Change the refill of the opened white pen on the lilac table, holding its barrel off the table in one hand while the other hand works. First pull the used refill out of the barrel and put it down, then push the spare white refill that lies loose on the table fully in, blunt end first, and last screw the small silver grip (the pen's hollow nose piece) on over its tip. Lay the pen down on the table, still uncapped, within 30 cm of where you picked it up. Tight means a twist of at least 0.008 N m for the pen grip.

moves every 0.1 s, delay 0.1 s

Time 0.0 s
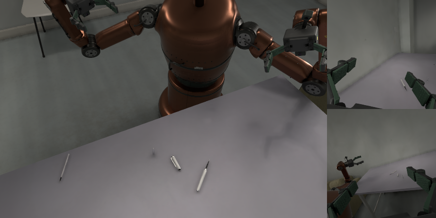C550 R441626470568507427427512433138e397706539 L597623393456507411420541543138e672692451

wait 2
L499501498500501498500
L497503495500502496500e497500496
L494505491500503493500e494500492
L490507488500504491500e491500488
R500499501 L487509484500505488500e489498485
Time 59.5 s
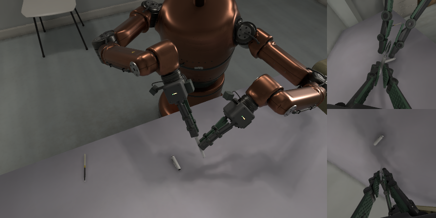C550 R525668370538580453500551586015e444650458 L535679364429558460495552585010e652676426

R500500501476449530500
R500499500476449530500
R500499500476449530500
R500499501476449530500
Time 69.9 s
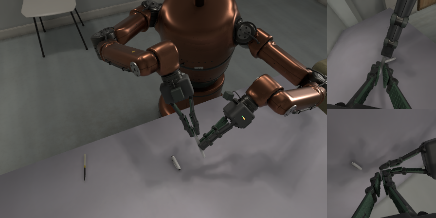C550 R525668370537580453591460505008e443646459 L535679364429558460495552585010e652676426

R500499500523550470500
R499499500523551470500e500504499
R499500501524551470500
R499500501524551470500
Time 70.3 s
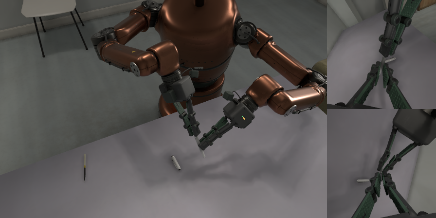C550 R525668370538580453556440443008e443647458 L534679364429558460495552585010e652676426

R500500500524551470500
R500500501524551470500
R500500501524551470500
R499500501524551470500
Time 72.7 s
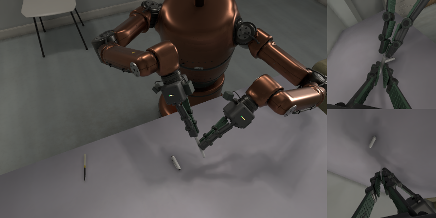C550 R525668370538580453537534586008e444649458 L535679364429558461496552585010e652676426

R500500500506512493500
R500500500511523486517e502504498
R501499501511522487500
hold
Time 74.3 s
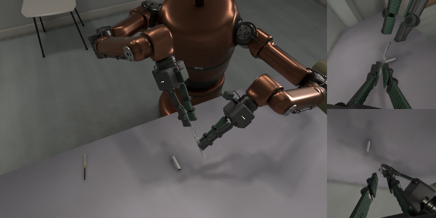C550 R520658376538580453559518579025e440646460 L535679364429558460495552585010e652676426

R500499501
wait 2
R493498505 L500500500498501498500
R484496511 L501501498497503495500
R469494520 L501502497493505490500
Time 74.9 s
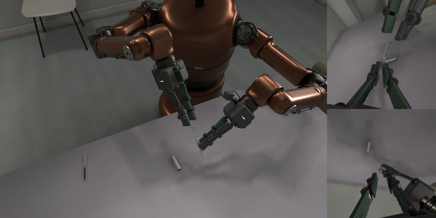C550 R519658376537580453559518579025e438646461 L535679364429558460496553585010e652676426

R457492527 L502503495491507487500
R449491532 L502504494489508484500
R449490532 L503504493489509483500
R459493527 L503503493489510482500
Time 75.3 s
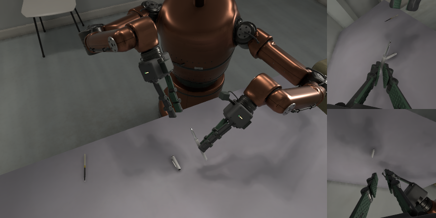C550 R504655386538580453559519578025e424647470 L535680362436565459513561578010e649672423

R471495519 L503504493489511482500
R485497511 L503504493490511482500
L503505493491511483500
L503503493491511483500
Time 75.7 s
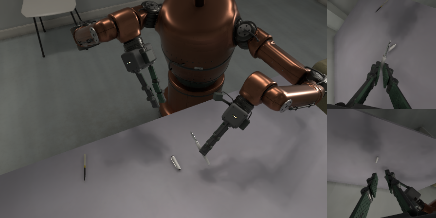C550 R494654392538580453559519579025e418647475 L536682359445573458537565566010e644668420

R500500500 L503504494492512483500
L503504493492513482500
L503504493493513482500
L503504493493513482500
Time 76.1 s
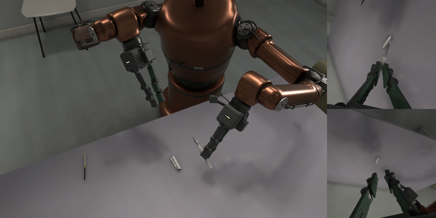C550 R494654392538580453559518579025e418647475 L537684356455579459560561553010e639665416

L504504494493513483500
R500499501 L503504494494514483500
L503504493495514483500
L503504493495514482500
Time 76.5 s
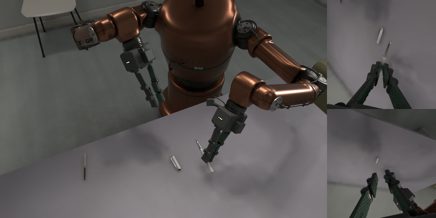C550 R494654392538580453559518579025e418647475 L539685354466585459579549536010e634662414

L503504493496514482500
L503504494496514482500
L503504493497515483500
L503504493497515483500
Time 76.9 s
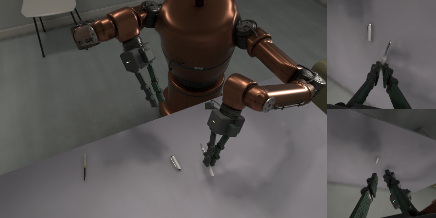C550 R494654392538580453559518579025e418647475 L540687351478589460593532519010e628658412

L503504493498515483500
L503504494499515483500
L503505494500514484500
L503510495500512487500
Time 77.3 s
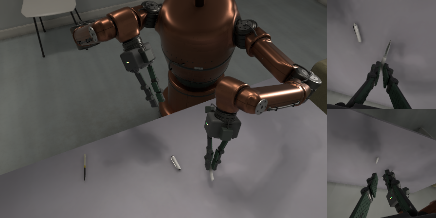C550 R494654392537580453559518579025e418647475 L541689349489592461599512500010e621656410

L502516497500509490500
L501522498
L501525499
L500522500
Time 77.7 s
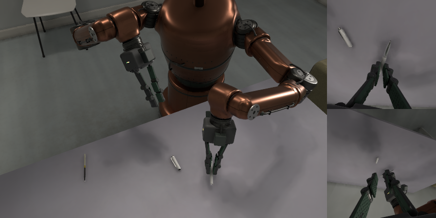C550 R494654392538580453559518579025e418647475 L541695347496592462600500490010e619657409

L500516501
L500508501500500500500
L500504501
hold
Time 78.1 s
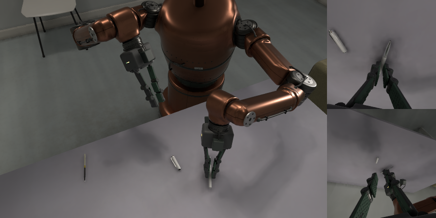C550 R494654392538580453559518579025e418647475 L541700347496592462599500490010e620659409

hold
hold
L500499500500500500512
hold
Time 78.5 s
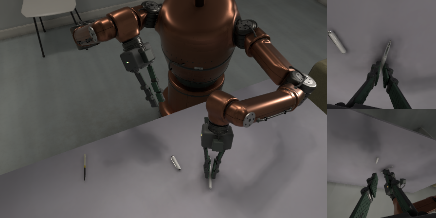C550 R494654392538580453559518579025e418647475 L541701347496593462599500490011e620659409

hold
hold
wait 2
L501497501
L501492501
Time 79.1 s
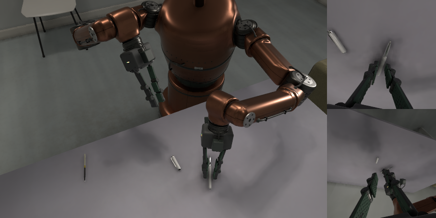C550 R494654392538580453559518579025e418647475 L541701347496593462599500490022e620659409

L501481504500500500518
L501467510
L501455517
L502448523
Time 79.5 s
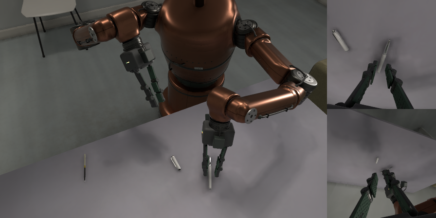C550 R494654392538580453559518579025e418647475 L542693349496593462599500490034e620655410

L502451523
L502461520
L502475514
L501488507
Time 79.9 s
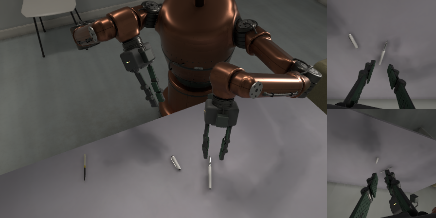C550 R494654392538580453559518579025e418647475 L542677357496592462599500490040e621648410

hold
L500499500
hold
hold
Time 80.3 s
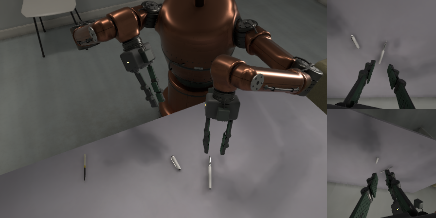C550 R494654392538580453559518579025e418647475 L543675358496593462599500490040e620647410

hold
hold
hold
hold
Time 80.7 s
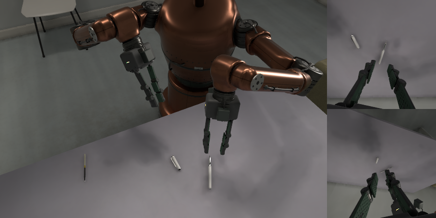C550 R494654392538580453559518579025e418647475 L543675358496593462599500490040e620647410

hold
hold
hold
hold
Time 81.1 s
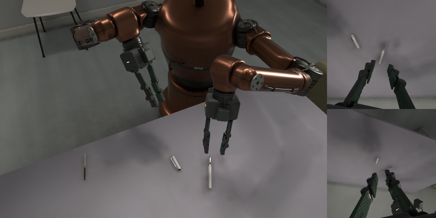C550 R494654392538580453559518579025e418647475 L543675358496593462599500490040e620647410

done
